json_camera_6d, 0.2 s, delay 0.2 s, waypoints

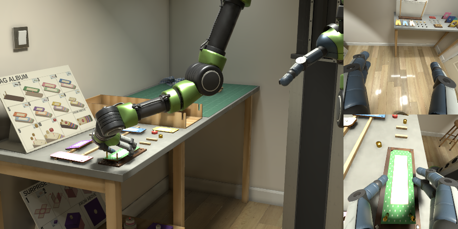R -176 127 1668, 36 45 82, 93 -8 -36, 56, tips 0 -37 146, 12 41 147, -12 32 147. L 281 -57 866, -43 72 -54, -85 -13 50, 126, tips 0 75 145, 12 -74 147, -12 -74 147. Base. Camera 547, 0 -97 -24
{"right": {"position": [-0.176, 0.127, 1.668], "rotation": [0.097, -0.889, 0.447, 0.929, -0.079, -0.360], "gripper": 0.056, "thumb": [0.000, -0.037, 0.146], "index": [0.012, 0.041, 0.147], "middle": [-0.012, 0.032, 0.147]}, "left": {"position": [0.281, -0.057, 0.866], "rotation": [-0.288, -0.683, -0.671, -0.854, -0.133, 0.502], "gripper": 0.126, "thumb": [0.000, 0.075, 0.145], "index": [0.012, -0.074, 0.147], "middle": [-0.012, -0.074, 0.147]}, "base": [0.000, 0.000, 0.000]}

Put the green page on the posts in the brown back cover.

{"right": {"position": [-0.176, 0.127, 1.668], "rotation": [0.102, -0.885, 0.455, 0.931, -0.077, -0.357], "gripper": 0.071, "thumb": [0.000, -0.048, 0.146], "index": [0.012, 0.041, 0.147], "middle": [-0.012, 0.048, 0.147]}, "left": {"position": [0.281, -0.057, 0.867], "rotation": [-0.288, -0.678, -0.676, -0.854, -0.137, 0.501], "gripper": 0.126, "thumb": [0.000, 0.075, 0.145], "index": [0.012, -0.074, 0.147], "middle": [-0.012, -0.074, 0.147]}, "base": [0.000, 0.000, 0.000]}
